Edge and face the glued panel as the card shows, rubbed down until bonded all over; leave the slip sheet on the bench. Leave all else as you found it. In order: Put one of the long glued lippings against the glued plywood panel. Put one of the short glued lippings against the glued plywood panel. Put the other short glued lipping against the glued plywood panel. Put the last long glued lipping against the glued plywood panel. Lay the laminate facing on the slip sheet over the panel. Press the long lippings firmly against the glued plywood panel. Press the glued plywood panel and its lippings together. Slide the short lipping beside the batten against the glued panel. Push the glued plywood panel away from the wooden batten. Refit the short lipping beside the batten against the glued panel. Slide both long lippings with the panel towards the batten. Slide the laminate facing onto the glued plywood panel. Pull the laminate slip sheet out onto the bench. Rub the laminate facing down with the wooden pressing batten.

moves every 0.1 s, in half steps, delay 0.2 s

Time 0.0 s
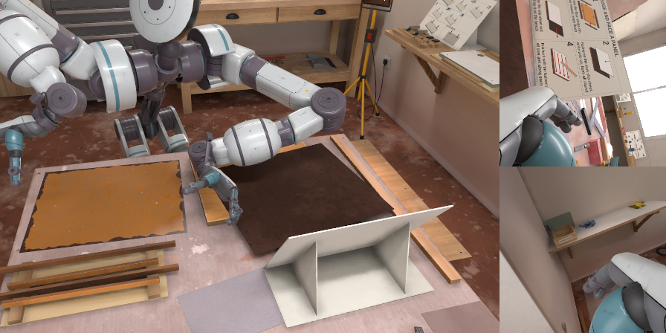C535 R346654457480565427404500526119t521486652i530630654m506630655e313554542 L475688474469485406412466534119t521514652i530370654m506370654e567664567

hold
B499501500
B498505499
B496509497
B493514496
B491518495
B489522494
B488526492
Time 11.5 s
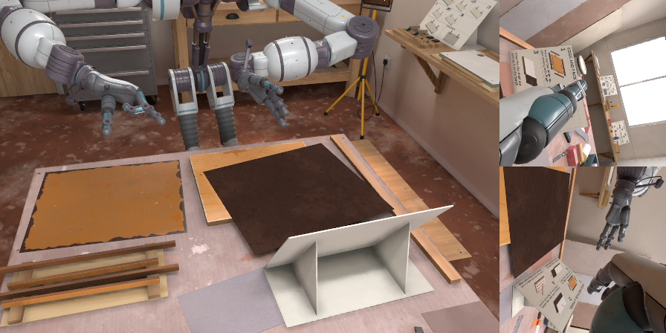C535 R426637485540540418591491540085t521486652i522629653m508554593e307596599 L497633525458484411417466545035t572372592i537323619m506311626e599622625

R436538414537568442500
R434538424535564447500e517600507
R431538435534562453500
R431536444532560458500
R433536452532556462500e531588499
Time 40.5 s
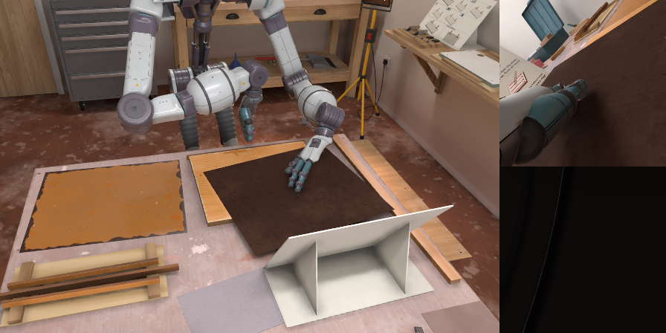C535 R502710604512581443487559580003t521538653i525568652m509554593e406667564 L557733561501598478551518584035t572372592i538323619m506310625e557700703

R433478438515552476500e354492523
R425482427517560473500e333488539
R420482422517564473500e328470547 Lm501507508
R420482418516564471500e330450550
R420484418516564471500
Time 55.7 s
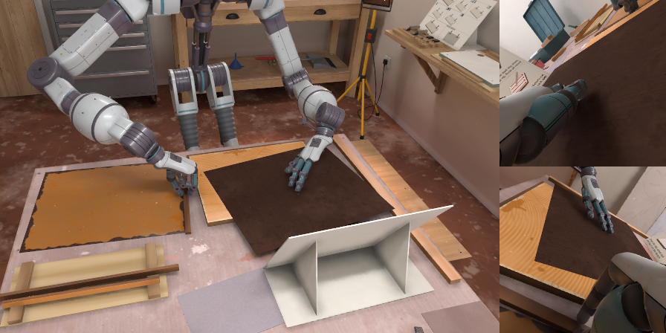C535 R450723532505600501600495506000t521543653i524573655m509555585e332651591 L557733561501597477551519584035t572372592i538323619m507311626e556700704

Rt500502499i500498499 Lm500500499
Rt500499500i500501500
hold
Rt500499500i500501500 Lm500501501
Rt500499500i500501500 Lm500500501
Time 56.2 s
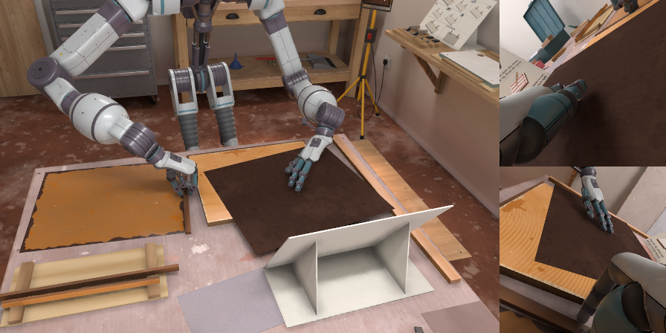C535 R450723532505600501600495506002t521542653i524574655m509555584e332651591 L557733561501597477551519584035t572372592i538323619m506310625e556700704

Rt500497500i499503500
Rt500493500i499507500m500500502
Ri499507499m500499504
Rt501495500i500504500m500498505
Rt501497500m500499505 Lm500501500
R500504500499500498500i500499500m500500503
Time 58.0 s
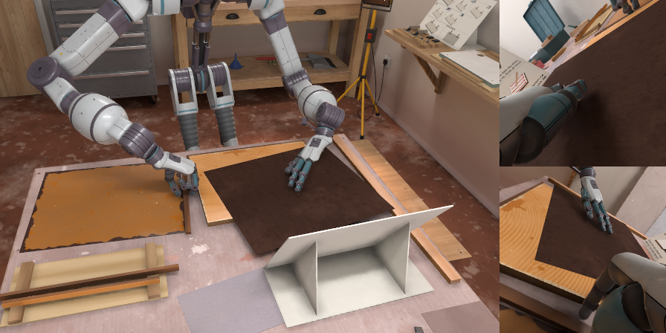C535 R450723532506600500600494506011t522536653i523580655m509554592e331651591 L557733561501597477551519584036t572372592i538323619m506309625e556700704

Ri500496500
Rt499505500i500495500
Rt500506499i501495500
Rt500507499i501495500
Ri501495500
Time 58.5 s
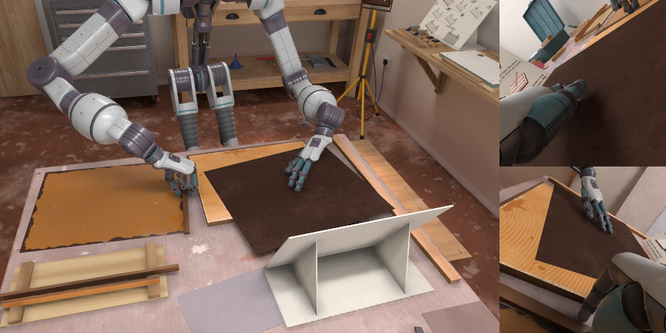C535 R450723532506600500600494506005t522538654i524573655m509554592e331651591 L557733561501597477551519584035t572372592i538323619m506310625e556700703

Rt499502499i500498499
Rt500505498i501495498m500500499
Rt500507498i501494498m500500496
hold
Rm500500496
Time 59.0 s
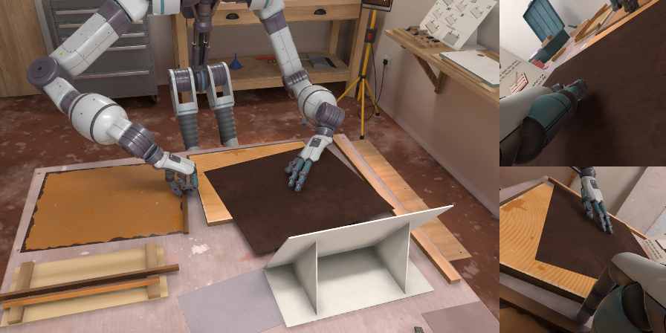C535 R450723531507600500600493506003t522540653i524572655m509554591e331651591 L557733561501597477551519584035t572372592i538323619m506310625e556700703

Rm500500496
hold
hold
R503510501500500500500
R503508501501500502500
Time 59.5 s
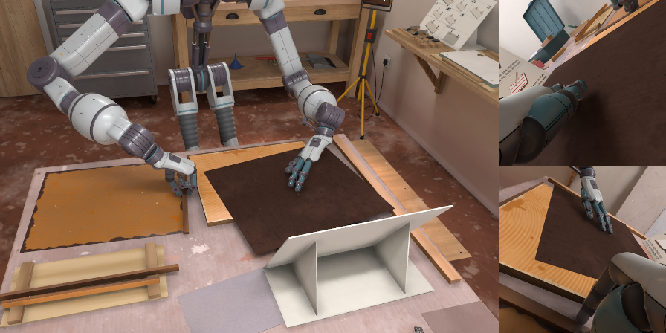C535 R450723531507600500600493506003t522540653i524572655m509554585e331651591 L557733561501597477551519584035t572372592i538323619m506310625e557700703

R503506501502498504500
R503504501500498504500
hold
hold
hold
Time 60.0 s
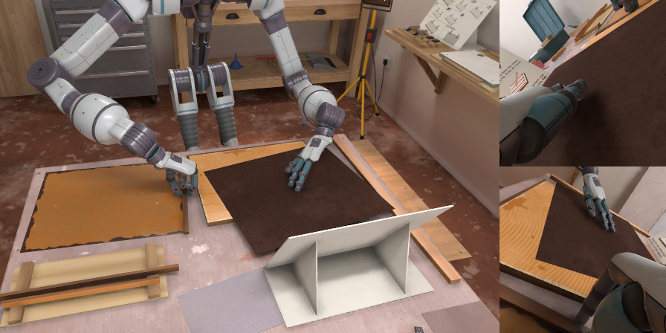C535 R450723532503600500600497507003t522540653i525571655m509554585e332651590 L557733561501597477551519584035t572372592i538323619m506310625e557700703

R501502502 L500500500
R501500502 L499496498
R500498500 L499490498
R500494500 L499486498
R500488500 L500482500
R502484499m500500499 L500480500
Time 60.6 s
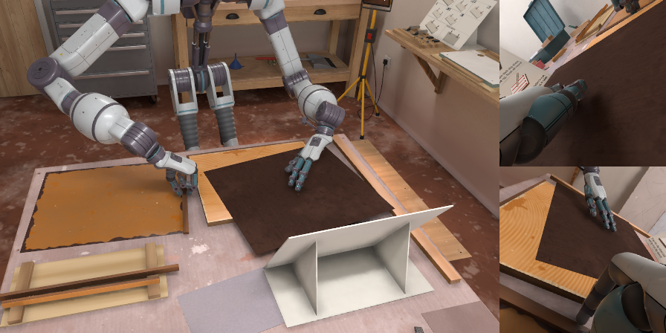C535 R450722532504600500600496507000t521542653i525569654m509554585e332651590 L557731561501597477551519584035t572372592i538323619m506310626e557700703

R502476499t500503499i500498499m500500498 L500476500
R500470500t500503499i500497499m500501497 L499470498
R498474501502500499500t499498502i499502502m500500509 L497470499
Rt499499502i499502502 L498484501
R500500500t500500501i500500501
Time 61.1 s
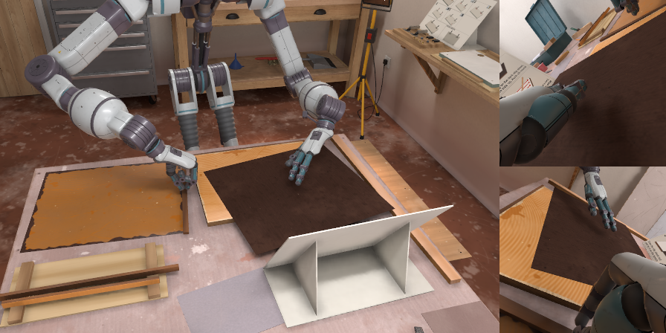C535 R450715532504600501600496507000t522546652i525567655m509554588e331648589 L556723561501597477551519584035t572372592i538323619m506310626e559699702

Rt500504500i500497500
Rt500505500
Rt500501501i500503501
Rt499484503i498522503
Rt500470504i497540503
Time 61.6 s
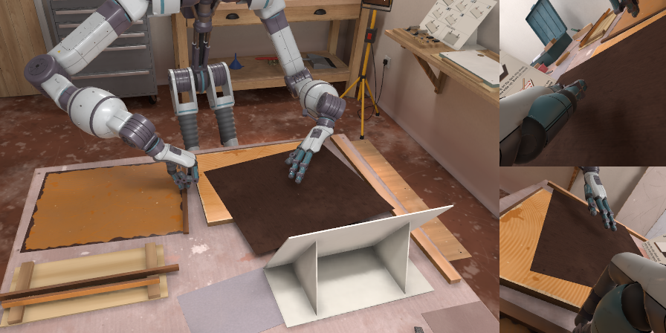C535 R450715532504600501600496506000t521548654i525567656m509554593e331648589 L557723561501597477551519584035t572372592i538323619m506310626e559699702

Rt500450500i497553498
Rt501455497i499537496
Rt501469495i500521496
Rt500484496i500511497
Ri500506498
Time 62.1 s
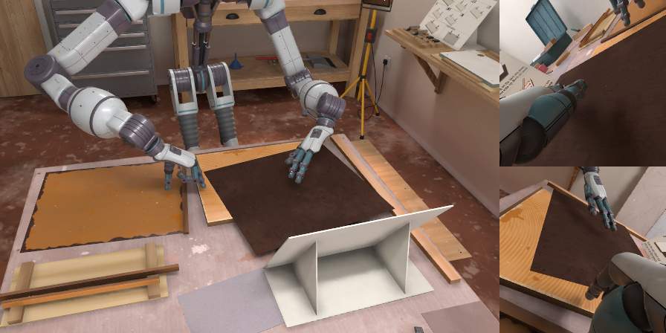C535 R450715532504600501600496506075t522493654i522624655m509554593e331648589 L557723561501597477551519584035t572372592i538323619m506310626e559699702

hold
Rt500504501i500501500
R498502501t500508501i500497501
R497504499499500503500t500510501i500493502
R497508499499502503500t500510500i500491501
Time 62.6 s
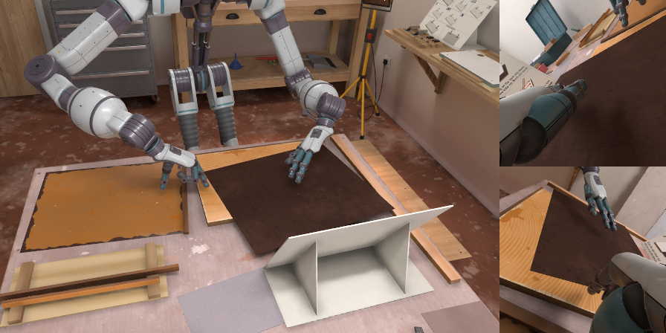C535 R450716532504600501600496506080t521491653i522628653m509554593e331648589 L557723561501597477551519584035t572372592i538323619m506310626e559699702

R496512497498502505500t500510500i500491500
R496512497498502505500t500511500i500491499
R497508499499502503500t500511500i500491500
Rt500510496i499490500
Rt501511489i500490496
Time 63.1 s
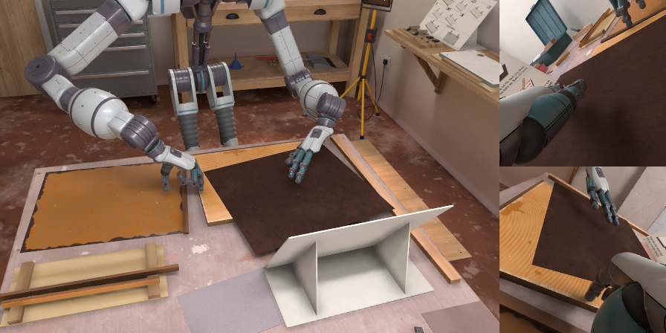C535 R449718531500600500600500505055t521508653i522612655m509554593e331649589 L557723561501597477551519584035t572372592i538323619m506310626e559699702

Rt502510485i501489490
Rt502507486i502490485
Rt502506490i503491485
Rt500507494i502492490
Rt500508497i502491495
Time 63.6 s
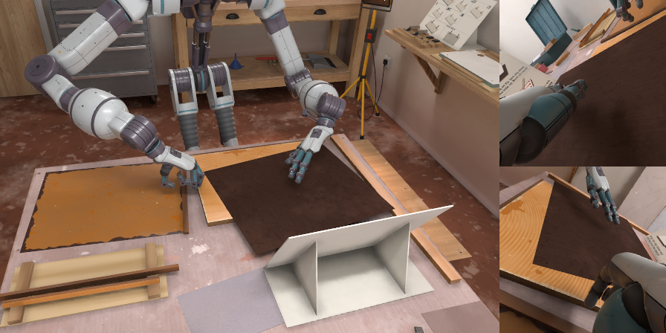C535 R449718531500600500600500505031t524523636i524594640m509554593e331649589 L557723561501597477551519584035t572372592i538323619m506310626e559699702

Rt500508499i501492499
R498498501t500497501i500499499m500500499
Rt500494501i500500501
R500500500t500496500i500498501
Rt500503499i500497500
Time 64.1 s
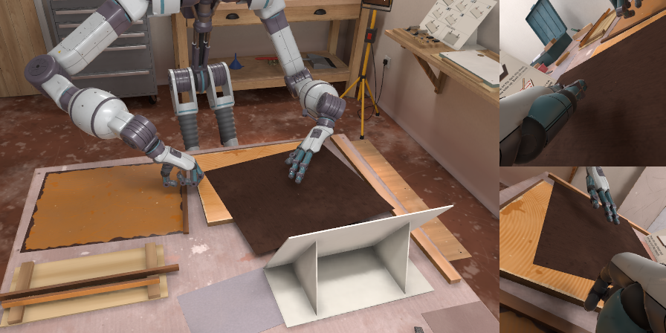C535 R449718531500600500600500505024t524526634i525586635m509554593e331648589 L556723561501597477551519584035t572372592i538323619m506310626e559699702

Rt500506499
Rm500500501
Rt500504500
Rt500499500
R500504500t500501499i500497499m500500499
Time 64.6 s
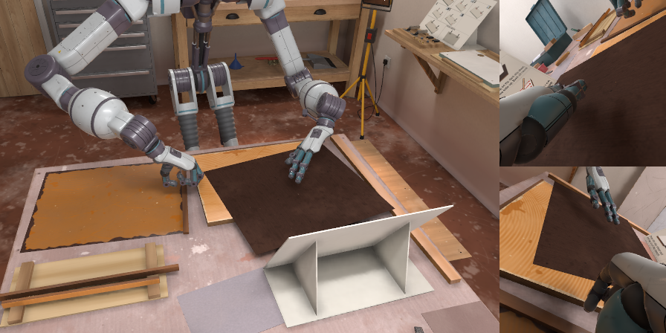C535 R449718531500600500600500505017t524532633i526583635m509554593e331648589 L556723561501597477551519584035t572372592i538323619m506310626e559699702

R502510499499498503500t500501500i500500501m499500500
R504518498499496503500t500501500i500499500m500500499
R505526497499494503500t500503499i500498499m500500497 L500500500
R504530500501494502500t500501500i500501500m500500501
R503528501m500500501
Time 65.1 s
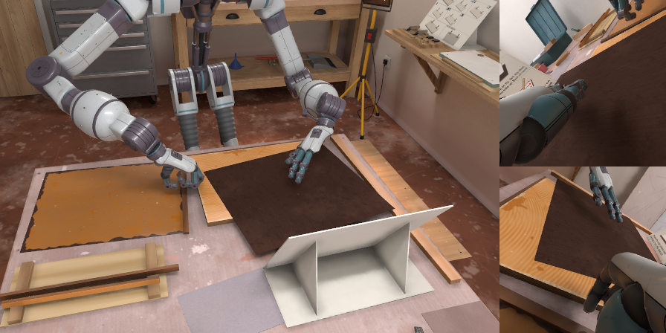C535 R450722531499600500600501507015t524533633i526582635m509554592e333651589 L556723561501597477551519584035t572372592i538323619m506310626e559699702

R500520500
R500514500
R500510500
R500510500499500503500
hold
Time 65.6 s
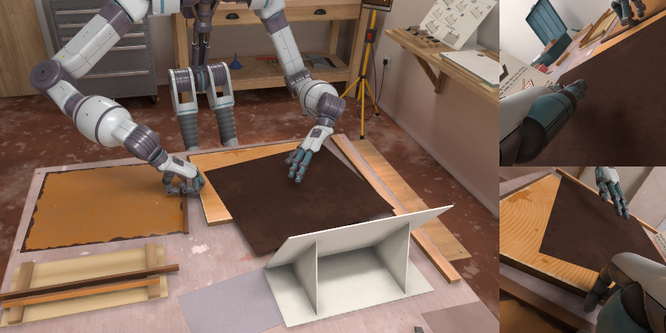C535 R450726531499600500600501509014t524534633i526582635m509554593e335653589 L556723561501597477551519584035t572372592i538323619m506310626e559699702

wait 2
R496506502501500502500
R496502502i499502501
R496500500500500500500i500501501
R494500501i500501501
R494502501
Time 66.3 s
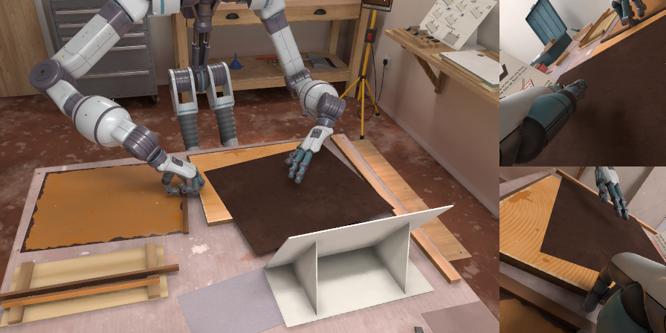C535 R449726531500600500600500509015t524533633i526583635m509554593e334652590 L556724561501597477551519584035t572372592i538323619m506310626e559699702

R493502499
R492504498i500499499
R492506498
R493506499
R493506499
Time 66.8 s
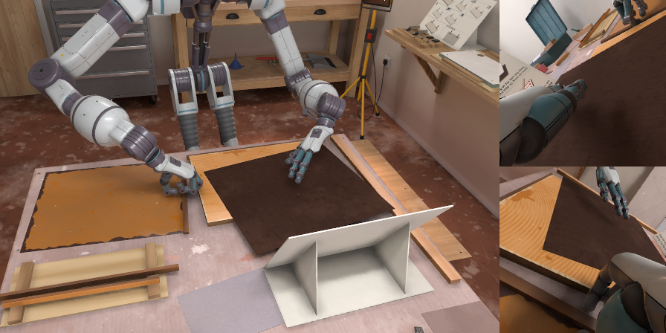C535 R448727531500600500600500509015t524533633i526583635m509554593e333652590 L556723561501597477551519584035t572372592i538323619m506310626e559699702

R492506498
R490506498
R490506498i500497500
R490506498i501495500
R490506498
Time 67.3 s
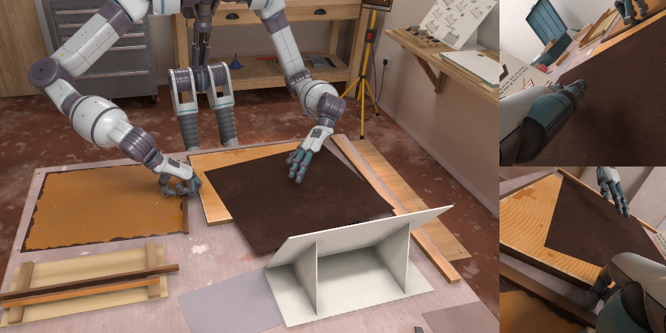C535 R447727531500600500600500509017t524533633i525587635m509554593e332651591 L557723561501597477551519584035t572372592i538323619m506310626e559699702

R490508498i501493499
R493508499i501492498
R495508498i501491498
R495506498i501490498
Ri501490498
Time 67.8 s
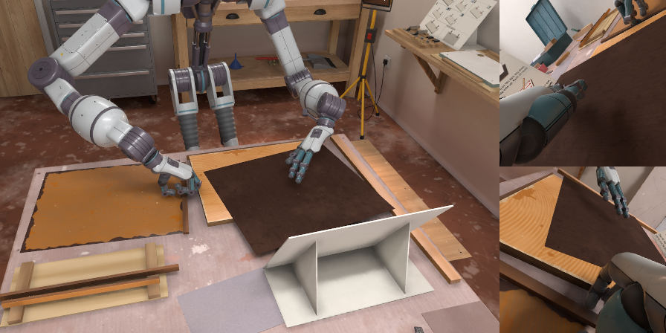C535 R447727531501600500600500509017t524533633i526586636m509554593e332651591 L557724561501597477551519584035t572372592i538323619m506310626e559699702

Ri501490498
Ri501489497
R490504498
hold
Ri501489496
Ri502488496
hold
Ri502487495
hold
R492506498501500497500
R495506498501500493500i502486494
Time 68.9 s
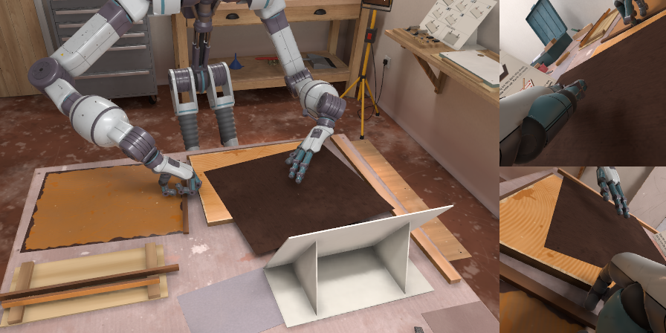C535 R447727531500600500600500509016t524533633i525585636m509554593e332652591 L557724561501597477551519584035t572372592i538323619m506310626e559699702

R495506498502500490500
R495506498501500493500
R495504498500500496500
hold
hold
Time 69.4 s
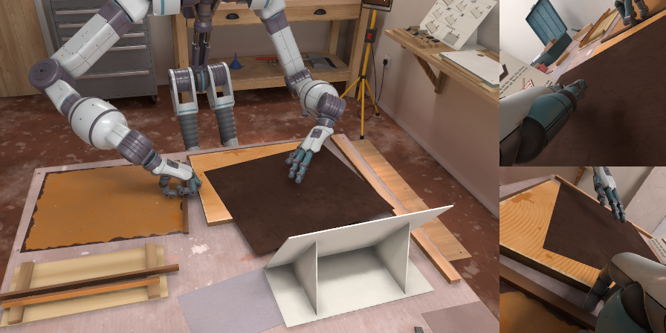C535 R448728531507600501599493509014t524533633i526582635m509554593e332653592 L557724561501597477551519584035t572372592i538323619m506310626e559699702

R496504500t500501500i501494498
R498504501t500504500i500499500
R498502501i500501500
R501502502t500504500i500501501
R505502502t500503500
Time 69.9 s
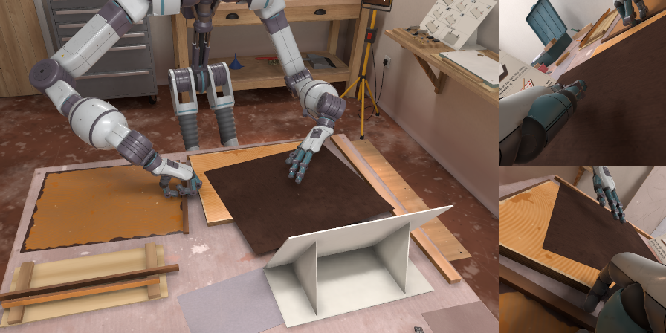C535 R448728531507600501599493509011t524536633i526581634m509554593e332653592 L556723561501597477551519584035t572372592i538323619m506310626e559699702

R507502501i500501501
Rt500502500
hold
Rt500502500
Rt500502500
Rt500502500
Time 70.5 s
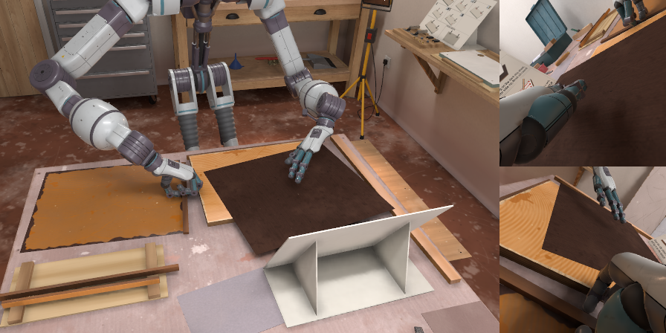C535 R449728531507600501599493509006t524541633i526581635m509554593e333654592 L556723561501597477551519584035t572372592i538323619m506310626e559699702

Rt500502500
Rt500502500
Rt500502500
Rt500502500
Rt500502500
Rt500502500
Rt500502500
Rt500499499i500499500
Rt500501498i500496499m500500497
Rt500503497i501494498m500499496
Rt501505498i501494498
Rt501505498i501496498m500500496
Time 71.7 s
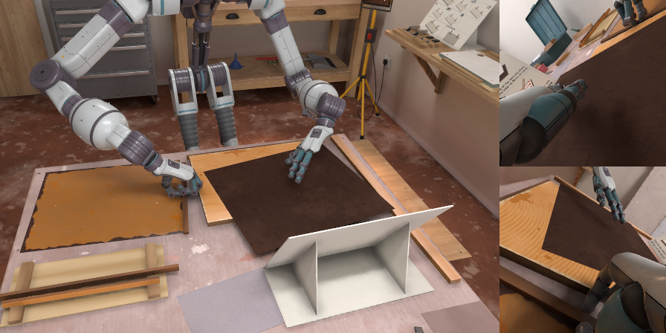C535 R449728531507600501599493509002t524544632i526578634m509554590e333654592 L556723561501597477551519584035t572372592i538323619m506310626e559699702

R498500501t501506497m500500496
R496500500t501507497i501495498m500500496
Ri501494498m500500496
Rm500500496
Rm500500496
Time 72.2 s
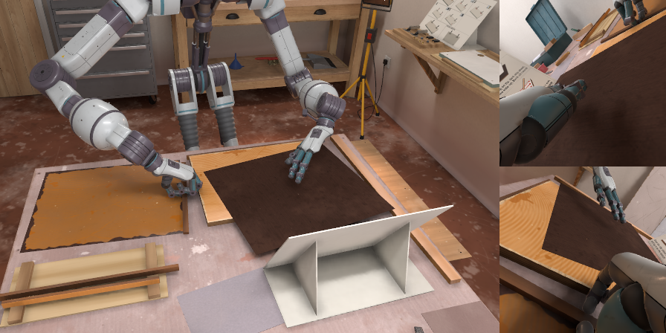C535 R449728531507600501599493509000t525545632i527578634m509554585e333653592 L557723561501597477551519584035t572372592i538323619m506310626e559699702

R498500501i501493497m500500497
Rm500501497
hold
hold
R498498501
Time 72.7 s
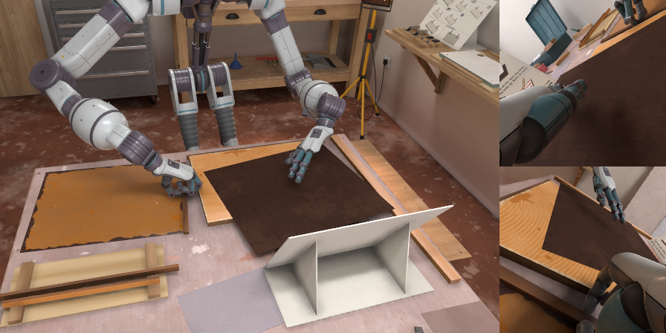C535 R449728531507600501599493509001t525546632i526578635m509555579e333653592 L557724561501597477551519584035t572372592i538323619m506310626e559699702

hold
R500496500
R500494500
hold
R500494500
R500492500
hold
